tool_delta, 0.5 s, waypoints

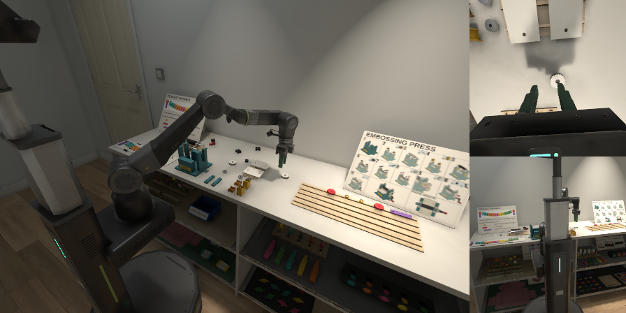R 250 560 937, 0 100 0, 52 0 86, 36. Base. Camera 654, 1 49 87, 100 -1 0

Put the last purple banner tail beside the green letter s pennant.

R499500500500500500500 B500398501
